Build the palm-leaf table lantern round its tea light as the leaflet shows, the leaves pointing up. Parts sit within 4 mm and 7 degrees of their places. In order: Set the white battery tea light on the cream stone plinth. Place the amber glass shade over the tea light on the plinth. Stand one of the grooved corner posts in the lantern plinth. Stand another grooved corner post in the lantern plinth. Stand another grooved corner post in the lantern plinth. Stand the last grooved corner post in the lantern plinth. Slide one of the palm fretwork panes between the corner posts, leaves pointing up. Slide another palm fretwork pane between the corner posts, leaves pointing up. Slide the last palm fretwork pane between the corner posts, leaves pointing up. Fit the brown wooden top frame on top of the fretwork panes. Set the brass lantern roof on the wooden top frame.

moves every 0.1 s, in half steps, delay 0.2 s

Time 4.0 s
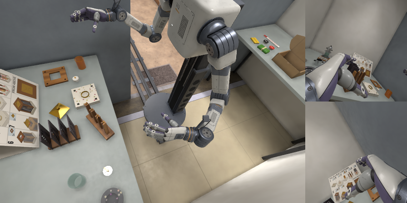C558 R428624435462520410410468531096t515488623i521606624m504606625r487607622l472604602e527674502 L524650318427519565566540563096t515512623i521394624m504394625r487393622l472396602e620668367

hold
B500502506
B500505520
B500510537
B500515552
B501517560
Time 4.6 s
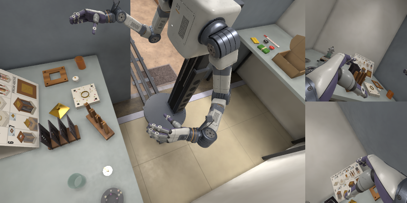C558 R429624431464520409410468528096t515488623i521606624m504606625r487607622l472604602e525674500 L527650316425519563565540565096t515512623i521394624m504394625r487393622l472396602e622668367

B502517560
B502515552
B502511538
B501505519
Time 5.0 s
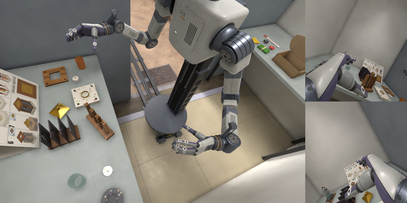C558 R436624395482520404406468511096t515488623i521606624m504606625r487607622l472604602e518674484 L553650301415519548552539576096t515512623i521394624m504394625r487393622l472396602e635668369

hold
hold
hold
hold
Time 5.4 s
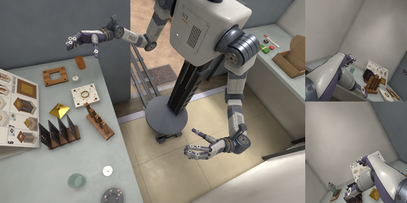C558 R438624386487520403406468506096t515488623i521606624m504606625r487607622l472604602e516674476 L561650298412519544548539579096t515512623i521394624m504394625r487393622l472396602e641668370

hold
hold
hold
hold
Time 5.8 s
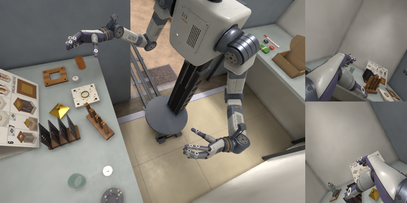C558 R438624386487520403406468506096t515488623i521606624m504606625r487607622l472604602e516674477 L561650298412519544548539578096t515512623i521394624m504394625r487393622l472396602e641668370

hold
Ri499500500m500490500r500497501
Ri497500500m500466493r500476499l501488505
Ri495500500m501445471r501442481l504457504
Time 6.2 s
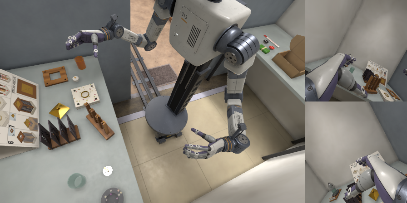C558 R438624387487520403406468506096t515488623i521606624m504606625r487607622l472604602e516674477 L560650298412519544548540578096t515512623i521394624m504394625r487393622l472396602e641668370

Ri495500500m502451457r502440455l507437481
Rm502473461r503462450l506450456
Rm501492479l503477457
Rm501498493r501499489l500498476
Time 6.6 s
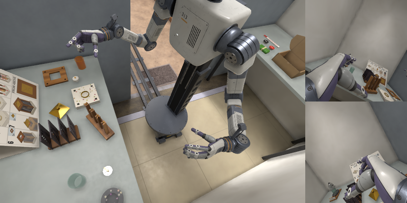C558 R438624387487520403406468506073t515488623i516605624m505547591r489543591l477548597e516674477 L560650298412519544548540578096t515512623i521394624m504394625r487393622l472396602e641668370

Rm500500495r500500498l500501492
Rm500500496r500501496l500501496
hold
R497506503501502499500t500509502i500485502
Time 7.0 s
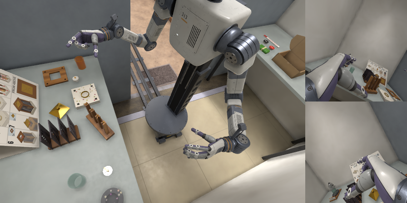C558 R438624387487520403406468506072t515488623i515605624m506544576r490540570l478538561e516674477 L560650298412519544548540578096t515512623i521394624m504394625r487393622l472396602e641668370

R491518508503504497500t500512502i500483502
R483536514504510493500t500512501i500485501
R473558524509516489500t500511500i500489500
R466574531513520485500t500509500i500491500e530506499
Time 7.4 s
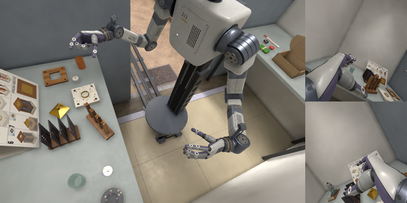C558 R437627388485521404405469508055t515497625i515591626m506544574r490541567l478539559e517674477 L560650298412519544548539578096t515512623i521394624m504394625r487393622l472396602e641668370

R460584536514522483500t500510500i500496500e520502509
R457590536516524482500t500501500i500499500e515502507
R456592538516524482500t500511499i501488498m500500498r500500498l501500499e513500504
R457590536516524482500t500502500i500498500m500499500r500500499l501500500e508500500
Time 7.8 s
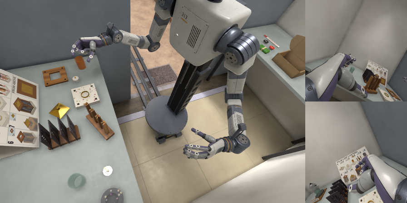C558 R429644395474532409404479520039t515509625i515582626m506544574r490541567l478539559e522675477 L561650298412519544548539578096t515512623i521394624m504394625r487393622l472396602e641668370

R457590536516526482500t500502500m500500501e501500499
R457590536516526482500t499500500m500500501l500500501e496502493
R456588535516524482500t500501500e490500493
R456588535513524482500e485500490
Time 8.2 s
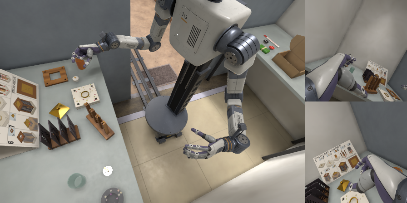C558 R419664404463546419407489536034t515512625i515579626m506543574r490541566l479539559e524675478 L561650298412519544548539578096t515512623i521394624m504394625r487393622l472396602e641668370

R454590536516524482500e477498491
R459582535514524483500e480500483
R464570529513520485500
R472558522510516487500
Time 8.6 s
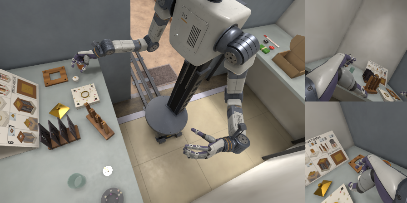C558 R409684412457559432414496551033t515513625i515580626m506544574r490541566l479539560e520675476 L560650298412519544548539578096t515512623i521394624m504394625r487393622l472396602e641668370

R480542517509512492500e485498490
R486528511506508494500e487498498
R491516508503506497500e492498497
R496510504e499500496
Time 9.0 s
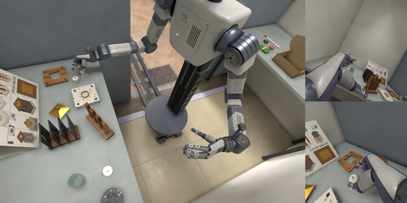C558 R404695416456567440419500559033t515513625i515580626m506544574r490541566l479539560e517675472 L560650298412519544548539578096t515512623i521394624m504394625r487393622l472396602e641668370

hold
R500500500
hold
hold
R497512494
